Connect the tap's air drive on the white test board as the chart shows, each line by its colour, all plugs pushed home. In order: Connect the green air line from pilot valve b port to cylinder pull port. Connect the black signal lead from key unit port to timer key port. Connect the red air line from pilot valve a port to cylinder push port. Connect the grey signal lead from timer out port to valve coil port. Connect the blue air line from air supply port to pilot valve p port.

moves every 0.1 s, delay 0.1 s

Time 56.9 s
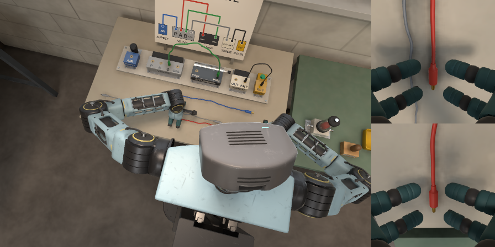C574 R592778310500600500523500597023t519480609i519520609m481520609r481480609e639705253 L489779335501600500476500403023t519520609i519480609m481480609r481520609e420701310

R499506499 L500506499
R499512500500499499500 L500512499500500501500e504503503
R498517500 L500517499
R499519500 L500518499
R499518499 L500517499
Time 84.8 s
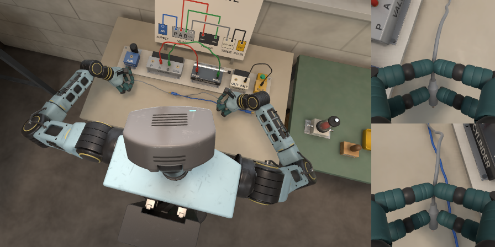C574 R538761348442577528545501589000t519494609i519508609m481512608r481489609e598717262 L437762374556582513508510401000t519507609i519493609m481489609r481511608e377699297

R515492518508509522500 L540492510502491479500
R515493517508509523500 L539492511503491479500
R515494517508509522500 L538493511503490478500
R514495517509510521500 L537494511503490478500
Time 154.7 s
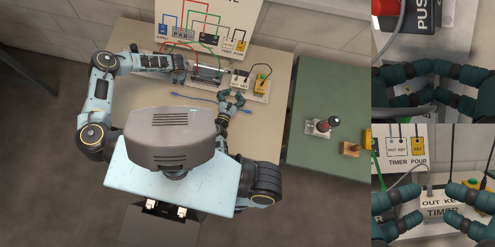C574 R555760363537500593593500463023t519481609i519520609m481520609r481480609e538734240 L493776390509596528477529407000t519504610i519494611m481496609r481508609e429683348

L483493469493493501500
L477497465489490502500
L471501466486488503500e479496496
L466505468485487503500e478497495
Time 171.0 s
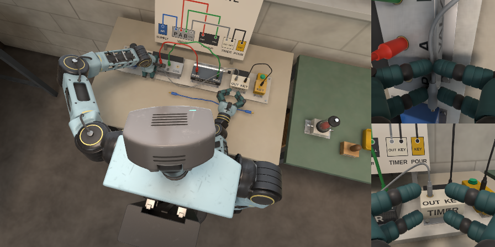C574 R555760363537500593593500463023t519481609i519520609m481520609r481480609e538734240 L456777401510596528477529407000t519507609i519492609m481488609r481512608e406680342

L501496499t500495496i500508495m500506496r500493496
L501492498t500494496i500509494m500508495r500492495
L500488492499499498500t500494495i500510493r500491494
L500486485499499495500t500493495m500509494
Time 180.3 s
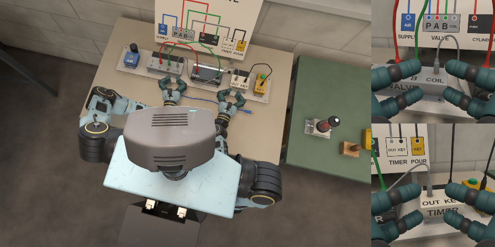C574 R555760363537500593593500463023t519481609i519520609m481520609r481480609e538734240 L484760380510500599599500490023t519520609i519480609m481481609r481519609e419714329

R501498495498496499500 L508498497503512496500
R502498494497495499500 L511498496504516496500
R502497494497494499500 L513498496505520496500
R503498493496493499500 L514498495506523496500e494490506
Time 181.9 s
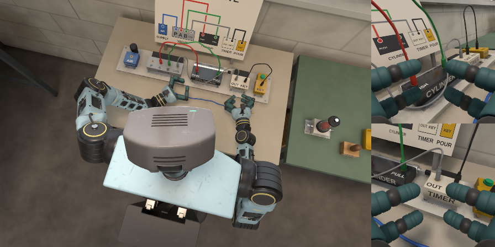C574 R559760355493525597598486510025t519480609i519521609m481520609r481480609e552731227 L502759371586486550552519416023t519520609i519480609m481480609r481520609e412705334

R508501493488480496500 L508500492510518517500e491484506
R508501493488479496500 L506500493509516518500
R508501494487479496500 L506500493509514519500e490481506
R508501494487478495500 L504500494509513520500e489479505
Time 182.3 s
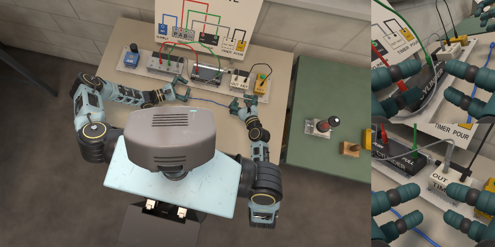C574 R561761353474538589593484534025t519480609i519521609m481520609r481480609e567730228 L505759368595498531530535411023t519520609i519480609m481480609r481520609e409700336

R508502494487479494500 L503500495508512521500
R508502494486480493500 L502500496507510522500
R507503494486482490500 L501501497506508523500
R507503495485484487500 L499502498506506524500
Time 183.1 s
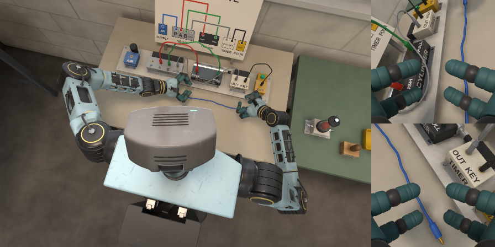C574 R566764349459571557568483571025t519480609i519521609m481520609r481480609e591722240 L505762366589542517491553415023t519520609i519480609m481480609r481520609e404687339

R506505496485488483500 L494504500500500526500
R506506496486488483500 L492505500499498526500e491521486
R505506496486488484500 L490505502499496526500e499516493
R505506496487488484500 L488506503498495526500e506508501
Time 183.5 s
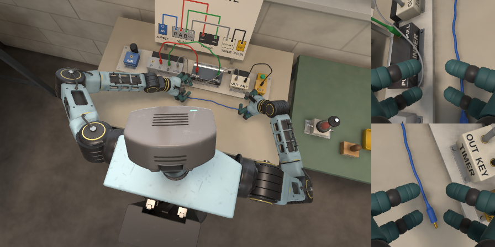C574 R568766348467586539555484582025t519480609i519521609m481520609r481480609e596720249 L503764366573566517477548415023t519520609i519480609m481480609r481520609e400690335

R504506497487489485500 L488506503497494525500e513500508
R504507497487490486500 L488507503496494525500
R504507498488490486500 L488507502494493525500
R503508498489491487500 L488508501493493524500
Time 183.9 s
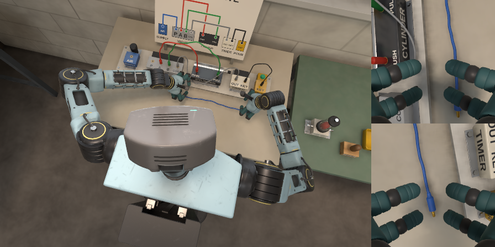C574 R570769347478595523542488590025t519480609i519521609m481520609r481480609e597719258 L499767368551584519470538412023t519520609i519480609m481480609r481520609e402692336

R503508498490491488500 L488508499492492524500
R502508497490492489500 L488509498491492523500
R502508497491492489500 L487510498490492523500
R502509498492493490500 L487511498489492522500
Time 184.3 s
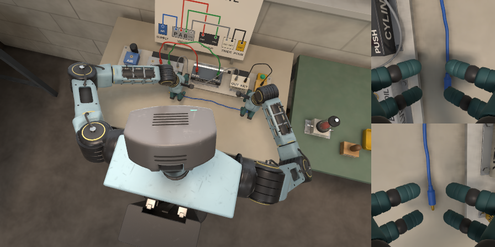C574 R571772346490599510531494595025t519480609i519521609m481520609r481480609e596718265 L495770368527595514470522407023t519520609i519480609m481480609r481520609e410691341

R501508498493494492500 L488510497488493520500
R501508499494495493500 L489510497489493517500
R501511499 L492514497492495512500
R500514498498498497500 L495517497
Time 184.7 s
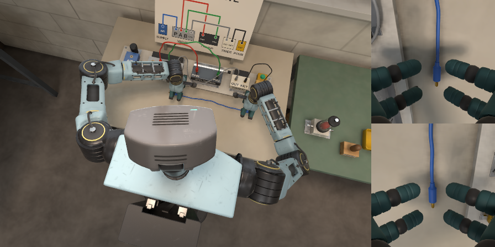C574 R572775345498600502525499597025t519480609i519521609m481520609r481480609e594718270 L490774367505600503475504403023t519520609i519480609m481480609r481520609e419691344

R500512498 L498515498498499504500
hold
hold
hold
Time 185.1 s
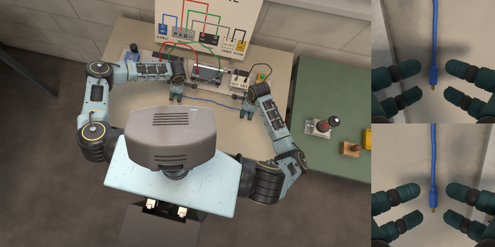C574 R572778345500600500524500597025t519480609i519521609m481520609r481480609e593719271 L490778367500600500476500403023t519520609i519480609m481480609r481520609e423693344

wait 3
L499499499
hold
hold
R500505499 L498506499
R499511500 L497512499500501500500
R499517500 L497518499
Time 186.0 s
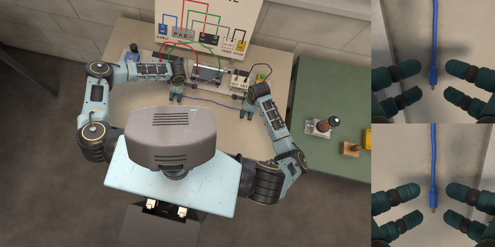C574 R572779345500600501524499597025t519480609i519521609m481520609r481480609e593719271 L489778367500600500476500403023t519520609i519480609m481480609r481520609e423693344

R499518500500501500500 L498519499500502499500e506506499
R499518499 L499518499
R500516499 L499516499
R500514498 L499514499
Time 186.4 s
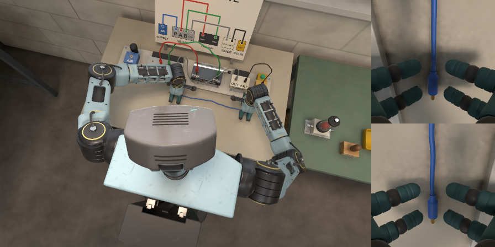C574 R572784345500600500524500597025t519480609i519521609m481520609r481480609e591720272 L489785367500600500475500403023t519520609i519480609m481480609r481520609e424695343

R499511499 L499511499
hold
L500503499
R499502499m500501500r500499500 Lt500501500
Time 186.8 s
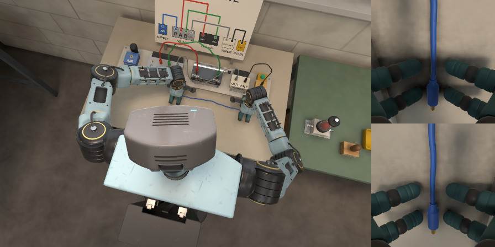C574 R572788345500600500524500597024t519480609i519520609m481519609r481481609e590721272 L489788367501600500475500403023t519519609i519480609m481480609r481520609e425697343

Rt500505500i500495500m500495500r500505500 Lt500495500i500505500m500505500r500495500
hold
hold
Rt500504501i500495501m500496501r500504501 Lt500496501i500504501m500504501r500496501
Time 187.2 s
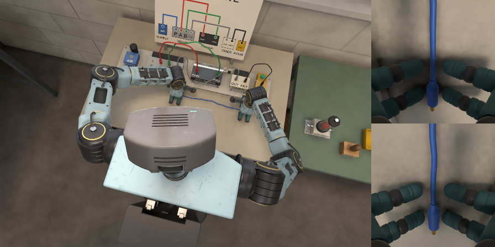C574 R572788345500600501524499597018t519483609i519517609m481516609r481484608e590721272 L489788367501600500474500403016t519516609i519484609m481483608r481517608e426697343

Rt500504501i500496501m500496501r500504501 Lt500496501i500504501m500504501r500496501
Rt500504501i500495501m500498501r500504501 Lt500496501i500504501m500504501r500496501
Rt500505500i500495500m500501500r500499500 Lt500495500i500505500m500499500r500501500
Rt500505500i500495500 Lt500495500i500505500r500501500
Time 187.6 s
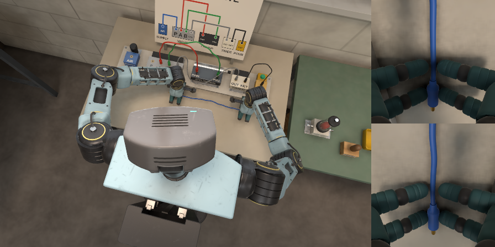C574 R572788345500600501524499597008t519488609i519513609m481513609r481487609e590721272 L489788367501600500474500403007t519511609i519488609m481487609r481513609e426697343

Rt500505500i500495500 Lt500495500i500505500
Rt500505500i500495500 Lt500495500i500505500
Rt500502500i500499500 Lt500499499i500501499m500502500r500499500
Rt500502499i500497498m500497499r500503499 Lt500498498i500504497m500505498r500496498
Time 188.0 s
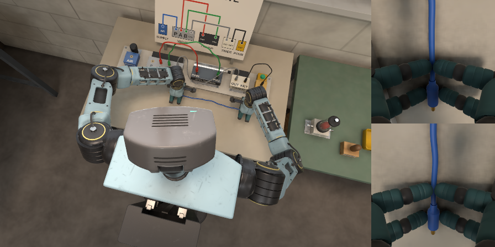C574 R572788345500600501524499597000t519493610i519509610m481515609r481486609e590721272 L489788367501600500474500403000t519507610i519491609m481485609r481514609e425697343

Rt500503497i500495496m500495497r500505497 L499502500i500505497r500495498
R500498499i500495497r500505498 L499498500t500497498
R500494499m500496498 L499494499
R500489499 L499489499
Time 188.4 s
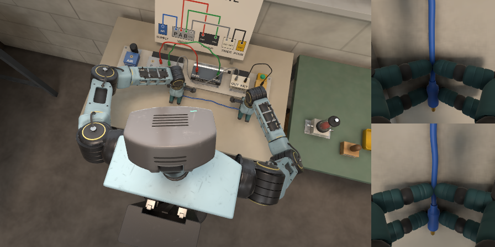C574 R572788345500600501524500597000t519493609i519509609m481513608r481487608e590721272 L489788367501600500474500403000t519507609i519491609m481487608r481513608e425697343

R500486499 L499486499
R500483499 L499483499
R500483499 L499483499
R500486499 L500486499
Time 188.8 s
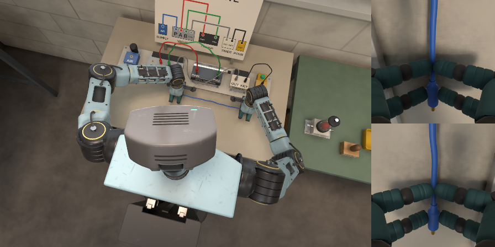C574 R572785345500600500524500597000t519493609i519509609m481513609r481488608e591720271 L489785367501600500474500403000t519508609i519491609m481487608r481513608e424695343

R500492499
hold
hold
hold
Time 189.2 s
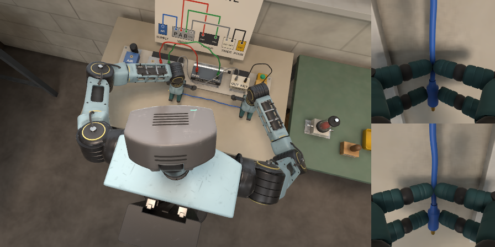C574 R572781345500600500524500597000t519493609i519509609m481513609r481488608e592720271 L489781367501600500475500403000t519508609i519491609m481487608r481513608e423694343

R499490498503500499500t500505497i500492495m500493496r500506496 L499490498504500499500t500495497i500507495m500507496r500494496
R499480497507500498500t500507495i500489492m500489493r500510493 L499481497508500498500t500493495i500511492m500510493r500490493
R498473495512500497500t500508494i500488491m500489492r500511492 L499473494512500497500t500492494i500512491m500511492r500489492
R497471493515500496500m500489492 L499471491515500497500
R495473491517500496500 L499473488517500496500e482488499
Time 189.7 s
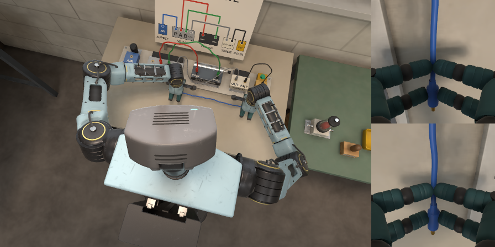C574 R572777345502600507524493597000t519493609i519508609m481512608r481488608e594719268 L489777366502600507474507404000t519507609i519492609m481488608r481512608e419692344

R495475490518500496500 L499475486518500496500e484489499
R493478488517499496500 L499478484516500496500
R493481488514499497500 L500481482514500496500
R494487490509500498500 L500487486
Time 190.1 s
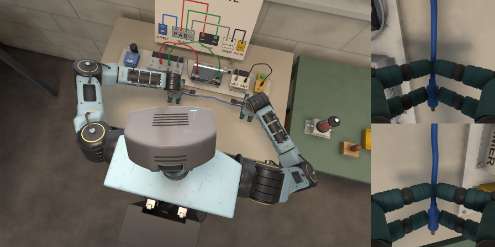C574 R571768342507596526524473593000t519493609i519508609m481512608r481488608e599717259 L489768363506596526475527407000t519507609i519492609m481488608r481512608e414688343

hold
hold
hold
hold
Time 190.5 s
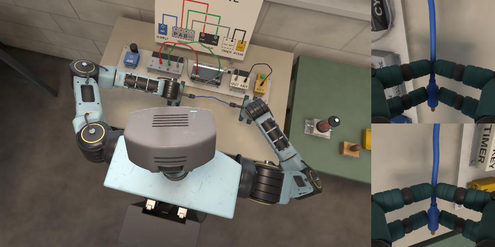C574 R569765340508594533523466591000t519493609i519508609m481512608r481488608e601715255 L489765360509594533476534409000t519507609i519492609m481488608r481512608e412688342

L499499499
B500502500
B500508500
B499517500
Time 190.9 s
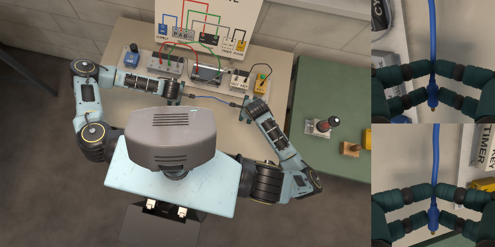C574 R569765340508594533523466591000t519493609i519508609m481512608r481488608e600715255 L489765360509594533476534409000t519507609i519492609m481488608r481512608e411688343

B499527500
B498536500
B498544500
B497551500
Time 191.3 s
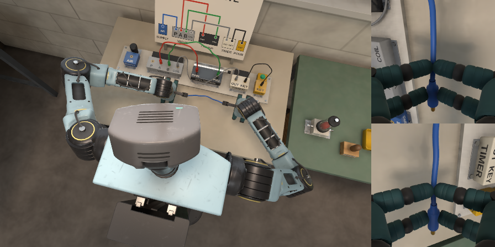C574 R559765342508594533523466591000t519493609i519508609m481512608r481488608e590716257 L479765362508594533476534409000t519507609i519492609m481488608r481512608e401688344

B497557500
B497562499
B498566499
B497569500
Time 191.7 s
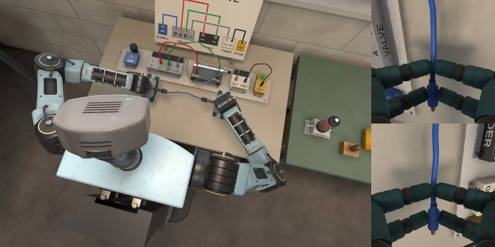C574 R536765346508594533523466591000t519493609i519508609m481512608r481488608e567715261 L456765366509594533476534409000t519507609i519492609m481488608r481512608e378688349

B497570500
B497570500
L500499499501500500500 B497569499
B497566500
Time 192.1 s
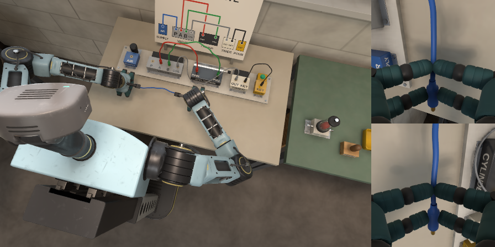C574 R507765352508594533523466591000t519493609i519508609m481512608r481488608e539715266 L427765372509594533476534409000t519507609i519492609m481488608r481512608e350688355

B497562500
B497557500
B497551499
B498544500
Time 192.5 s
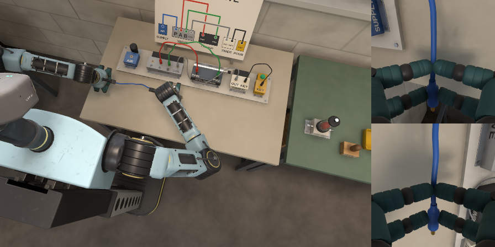C574 R481765357508594533523466591000t519493609i519508609m481512608r481488608e513715271 L401765377509594533476535409000t519507609i519492609m481488608r481512608e324688360

B499536500
B499527500
B499517500
B499508500
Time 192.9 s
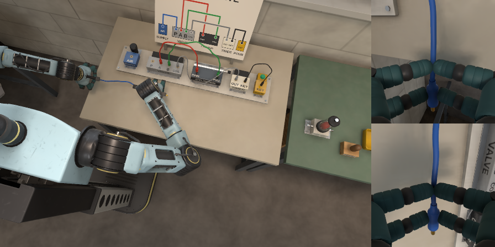C574 R465765361509594533523466591000t519493609i519508609m481512608r481488608e497715274 L385765380509594533476535409000t519507609i519492609m481488608r481512608e309688363

hold
hold
hold
hold
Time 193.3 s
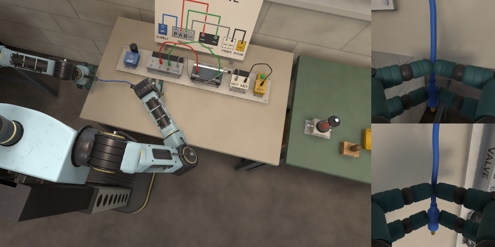C574 R464765360508594533523466591000t519493609i519508609m481512608r481488608e495715275 L384765380509594534476535409000t519507609i519492609m481488608r481512608e307688363

L498500499
hold
hold
hold
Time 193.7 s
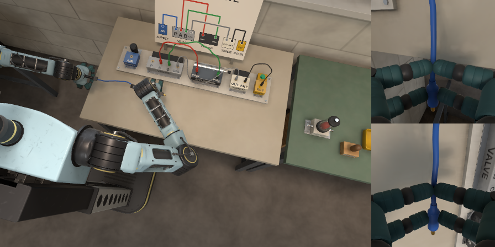C574 R464765361508594533523466591000t519493609i519508609m481512608r481488608e495715275 L384765380509594533476535409000t519507609i519492609m481488608r481512608e307688363

hold
hold
R498496501501501503500 L501497500500500497500
R497493503503502507500 L504494501499499494500
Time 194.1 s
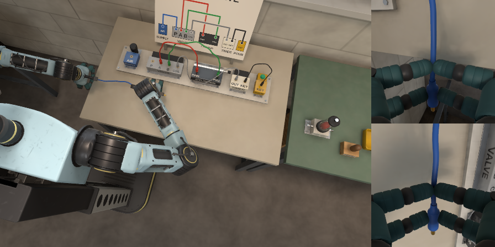C574 R464765361508594533523466591000t519493609i519508609m481512608r481488608e495715275 L384765380509594533476535409000t519507609i519492609m481488608r481512608e307688363

R495490506505503511500 L508491503499499491500
R494489509507503515500 L512491505498498488500
R492489513509504518500 L515491508498498485500
R490488516510505521500 L519491510497498482500
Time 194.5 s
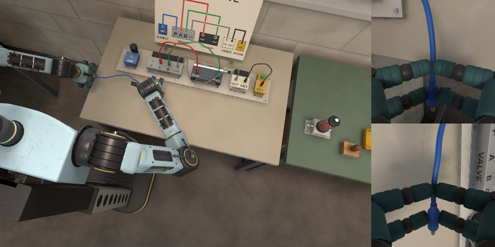C574 R462762363498592538531464588000t519493609i519508609m481512608r481488608e496715273 L387763382518593532481535409000t519507609i519492609m481488608r481512608e305688363

R489489518511505522500 L521492511497498481500
R490490520511505523500 L522492512497497480500
R490491520511505523500 L523493512497497480500
R491491520511505523500 L523493512497497480500
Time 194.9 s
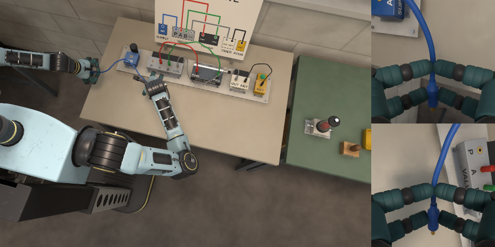C574 R459759369478585549544464582000t519493609i519508609m481512608r481488608e495715270 L394760385535589530491535407000t519507609i519492609m481488608r481512608e302689361

R491492520511506523500 L524494513498498480500
R492493520511506523500 L523495513498498481500e501506498
R493494520511506523500 L523495513498498481500
R494494519511505523500 L522495513497497480500
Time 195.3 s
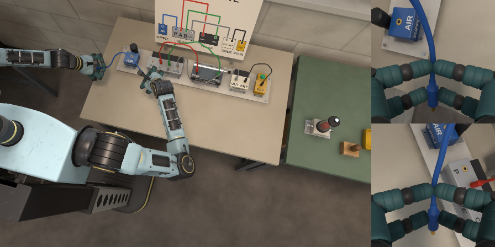C574 R456756377461570559558468575000t519493609i519508609m481512608r481488608e493718269 L402758390552580528501533406000t519507609i519492609m481488608r481512608e302691360

R495495519512506523500 L521496513497497480500
R495496518511506523500 L521497514497497480500
R497497518511506523500 L520497514498498480500
R498497518511506522500 L519497514498498480500
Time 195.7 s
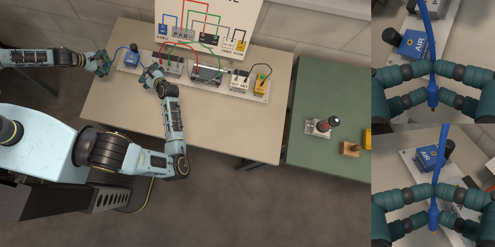C574 R454754383449551569570477568000t519493609i519508609m481512608r481488608e488722268 L410757394568568527510528405000t519507609i519492609m481488608r481512608e303694359

R498499518511509519500 L518498513497497480500
R497500518511513515500 L517498513497497480500
R496502518510518511500 L516499513497497480500
R497502518509522507500 L515499513498497481500
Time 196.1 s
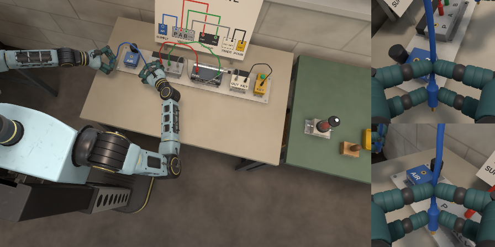C574 R453754390448531580580485558000t519493609i519508609m481512608r481488608e480727270 L416756399580553527518521404000t519507609i519492609m481488608r481512608e305698358

R498502517508524505500 L514499513499495482500
R498502517507525505500 L513500513500493483500
R498502516507525505500 L513501513501490484500
R499503516507525504500 L512501513501488485500
